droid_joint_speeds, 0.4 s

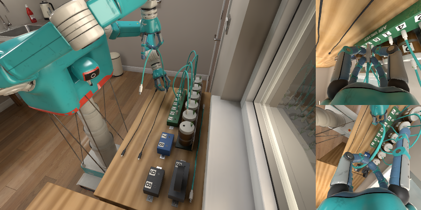R joints 119 15 -73 66 114 -93 92, 405 97 410, 2 8 -100, 97 -24 0, 1, tips 0 -7 112, 83 0 119, 0 8 112, -75 0 122. L joints 48 72 -68 128 47 -46 -12, 424 217 118, 46 -39 -80, 11 92 -38, 23, tips 0 20 120, 16 0 119, 0 -16 119, -16 0 119. Torso joints 472. Base. Camera 628 -539 672, -24 72 -66, 96 29 -4

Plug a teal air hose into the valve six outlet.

[0.00, 0.00, 0.00, 0.00, 0.00, 0.00, 0.00, 1.00, 0.000, 0.000, 0.000, 0.000, 0.000, 0.000, 0.000, 0.000, 0.000, 0.000, 0.000, 0.000, 0.01, -0.02, 0.00, -0.01, 0.00, -0.01, 0.00, 0.70, 0.000, 0.009, 0.009, 0.014, 0.000, 0.009, 0.000, -0.015, 0.009, -0.014, 0.000, 0.009, 0.000, 0.000, 0.000, 0.000]
